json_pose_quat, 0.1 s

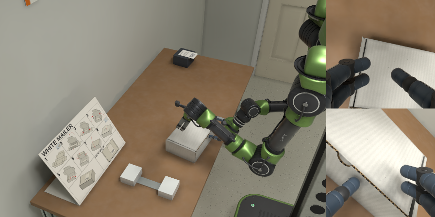R 447 -42 870, 85 -2 -52, 36 -70 62, 51, tips 0 -35 146, 12 33 146, -12 33 147. L 559 83 977, 40 -15 -90, -6 -99 14, 26, tips 0 22 145, 12 -21 146, -12 -21 147. Base. Camera 175 1236 2063, 30 -71 -63, -92 -39 0
{"right": {"position": [0.447, -0.042, 0.870], "rotation": [0.196, 0.805, 0.334, 0.450], "gripper": 0.051, "thumb": [0.000, -0.035, 0.146], "index": [0.012, 0.033, 0.146], "middle": [-0.012, 0.033, 0.147]}, "left": {"position": [0.559, 0.083, 0.977], "rotation": [0.075, 0.975, -0.013, 0.207], "gripper": 0.026, "thumb": [0.000, 0.022, 0.145], "index": [0.012, -0.021, 0.146], "middle": [-0.012, -0.021, 0.147]}, "base": [0.000, 0.000, 0.000]}

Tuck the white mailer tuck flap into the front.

{"right": {"position": [0.444, -0.046, 0.875], "rotation": [0.196, 0.805, 0.333, 0.450], "gripper": 0.050, "thumb": [0.000, -0.034, 0.145], "index": [0.012, 0.032, 0.147]}, "left": {"gripper": 0.027, "thumb": [0.000, 0.023, 0.145]}}
